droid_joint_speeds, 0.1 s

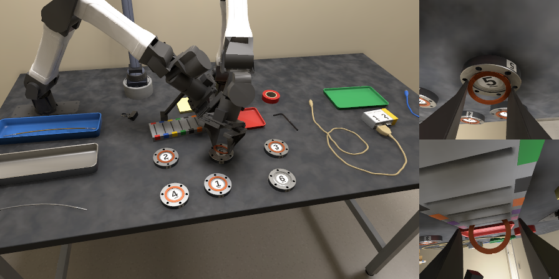R joints 68 35 89 13 69 -21, 220 218 853, -9 72 -68, -99 -13 0, 66. L joints 9 -2 129 29 73 -33, 358 226 849, 33 -34 -88, 71 70 -1, 47. Camera 908 60 1393, -72 17 -67, 20 98 4

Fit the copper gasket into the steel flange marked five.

[0.00, 0.01, -0.01, -0.01, 0.00, 0.00, 0.12, 0.00, 0.00, 0.00, 0.00, 0.00, 0.00, 0.39]
